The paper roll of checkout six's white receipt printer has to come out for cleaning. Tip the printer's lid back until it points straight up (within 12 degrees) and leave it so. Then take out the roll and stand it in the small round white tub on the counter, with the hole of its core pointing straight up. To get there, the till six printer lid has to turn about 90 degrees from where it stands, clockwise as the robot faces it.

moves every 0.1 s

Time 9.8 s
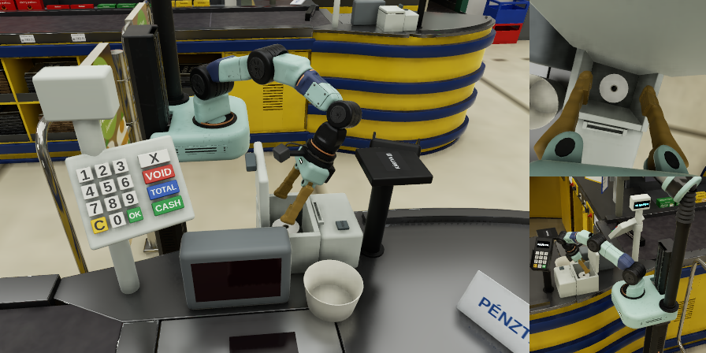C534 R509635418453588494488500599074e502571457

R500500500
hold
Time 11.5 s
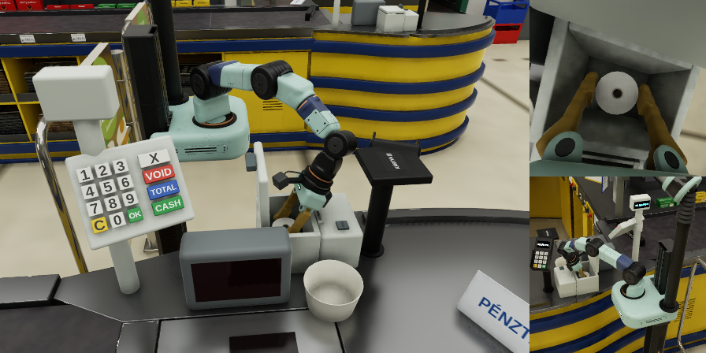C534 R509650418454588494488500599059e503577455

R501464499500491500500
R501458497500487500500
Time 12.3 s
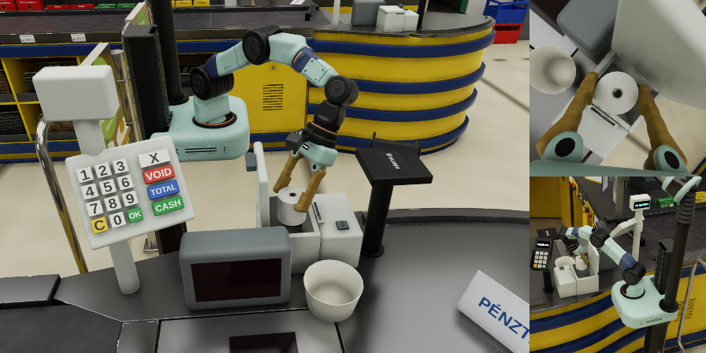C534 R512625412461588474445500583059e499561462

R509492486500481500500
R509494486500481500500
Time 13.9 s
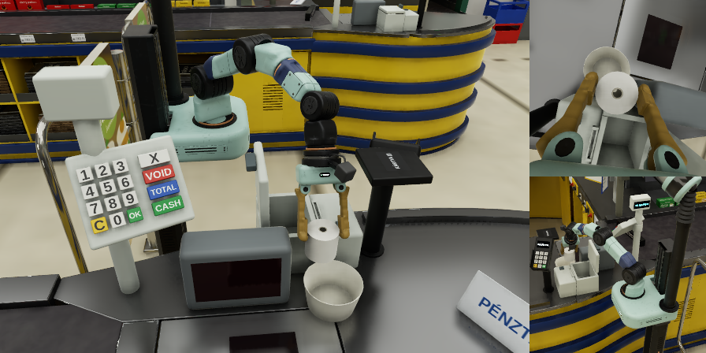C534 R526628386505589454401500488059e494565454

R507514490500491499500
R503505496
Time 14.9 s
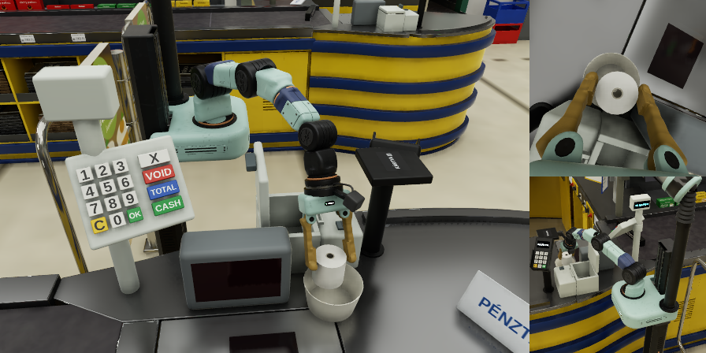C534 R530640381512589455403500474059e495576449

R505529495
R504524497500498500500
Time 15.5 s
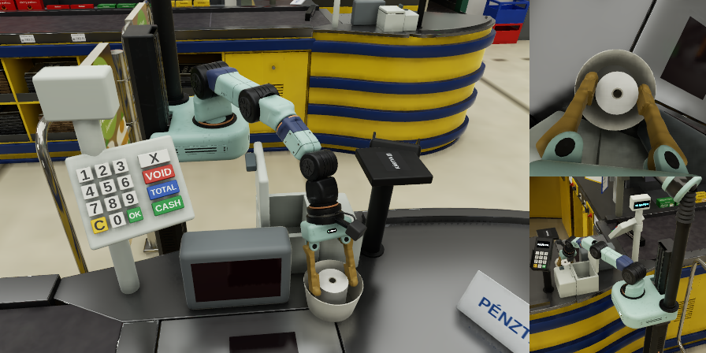C534 R531652380513589455404500471059e497588448

hold
hold
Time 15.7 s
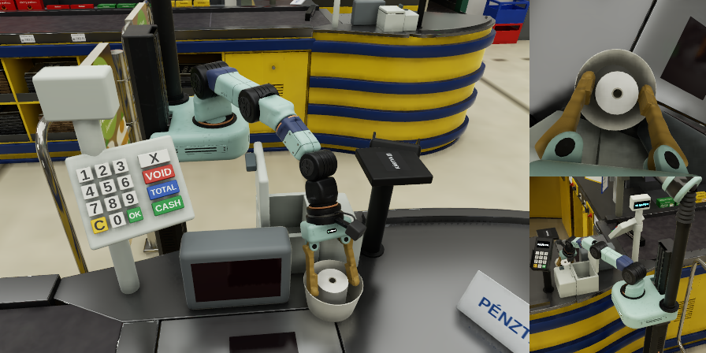C534 R531652380513589455404500471067e497588447

hold
hold
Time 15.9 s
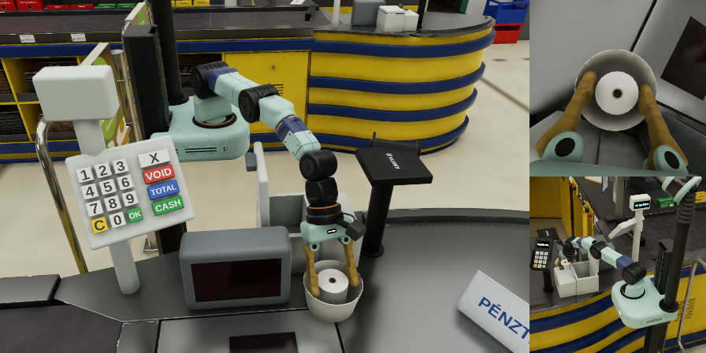C534 R531653380513589456404500471064e497588447

hold
R500487501
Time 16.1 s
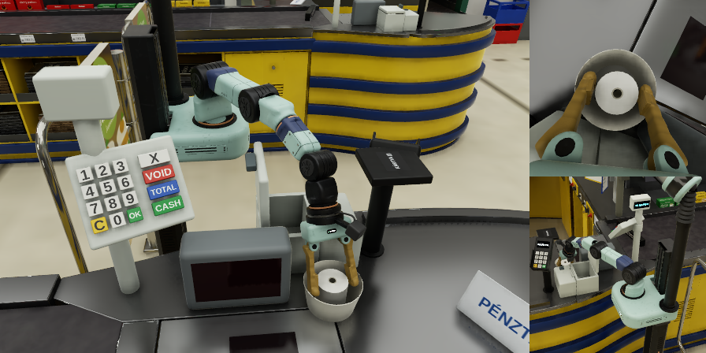C534 R531652380513589456404500471064e497588447

R499473503
R496461507
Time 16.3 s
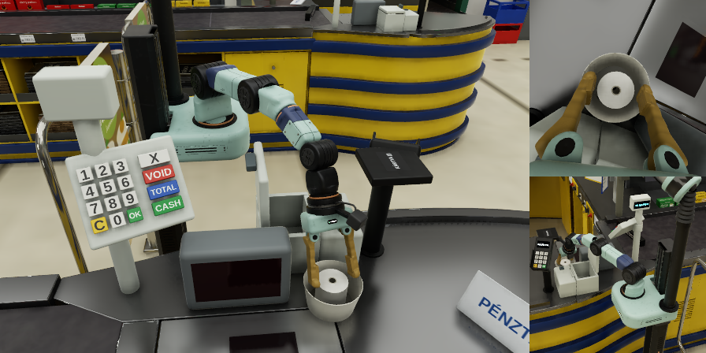C534 R531647380513589455404500471064e496583448

R492455511500500500526
R488451515501500500500
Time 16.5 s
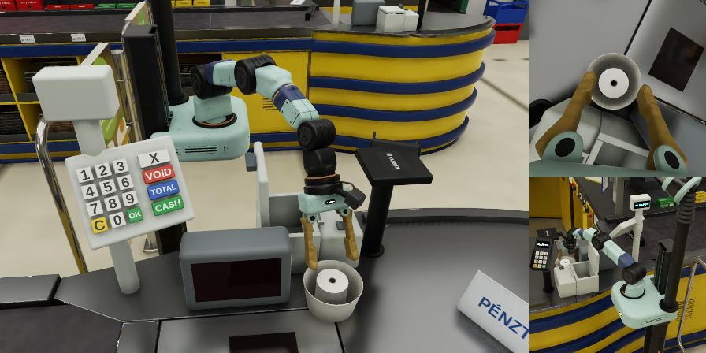C534 R529635383514588455404500471064e495573450

R487451516502501501500
R487456515503501501500
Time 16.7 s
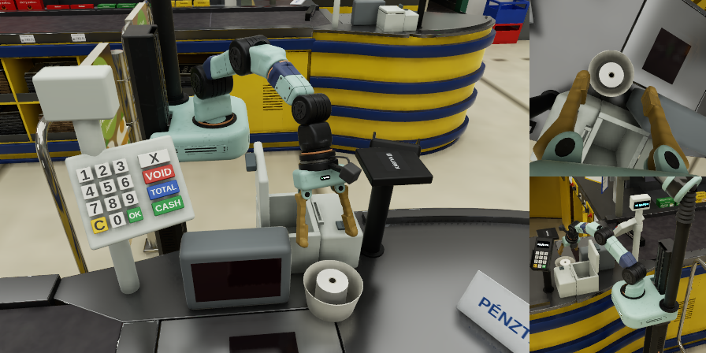C534 R526625386513589456404500471089e492565454

R489464513
R493479507
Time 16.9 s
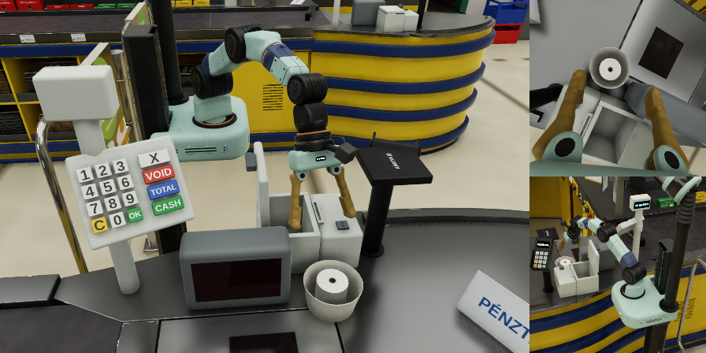C534 R524618389513589457404500472090e490559456

hold
R500500500
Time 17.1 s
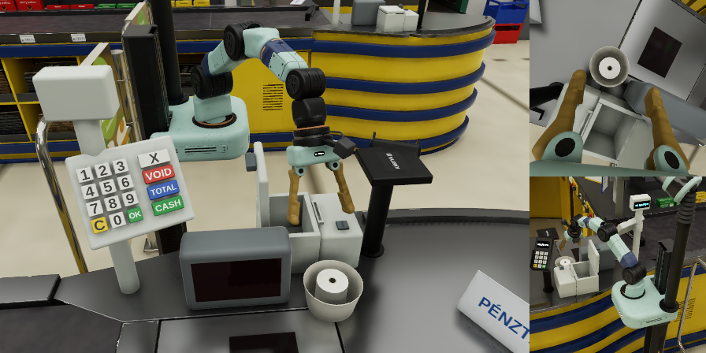C534 R524617389513590458404500472090e490558457

hold
hold
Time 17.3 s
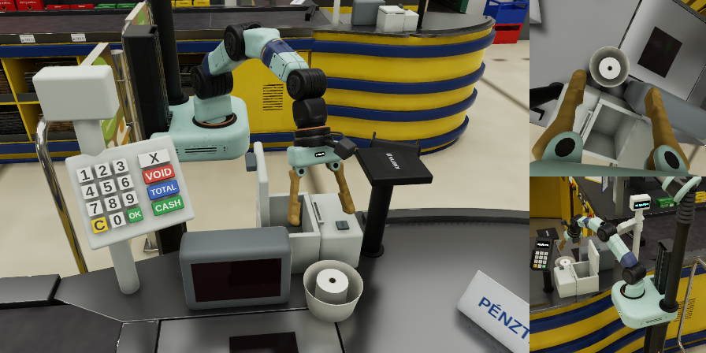C534 R524618389513590458404500472090e490558457

hold
hold
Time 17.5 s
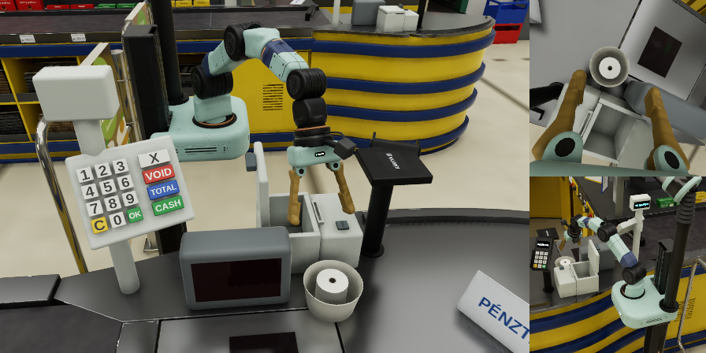C534 R524618389513590458404500472090e490558457

hold
hold
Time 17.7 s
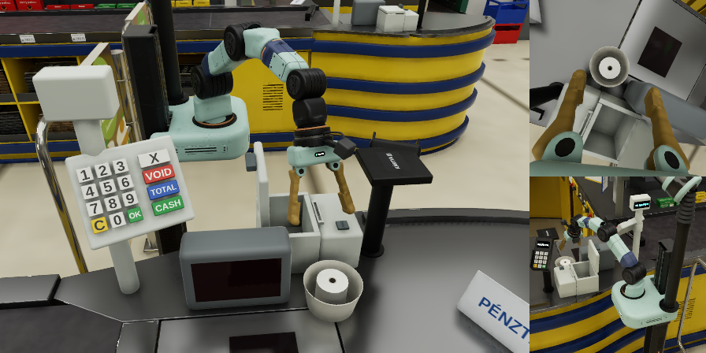C534 R524618389513590458404500472090e490558457

hold
hold
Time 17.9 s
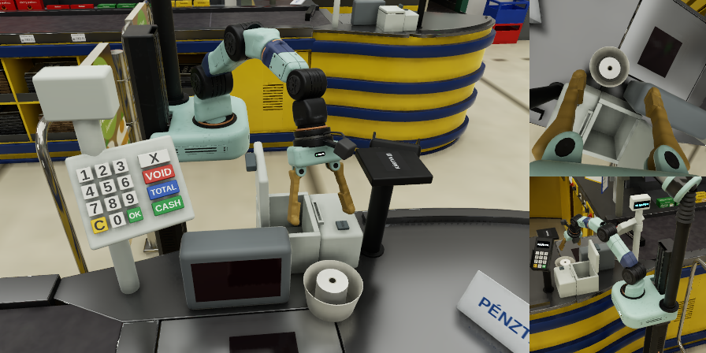C534 R524618389513590458404500472090e490558457

done
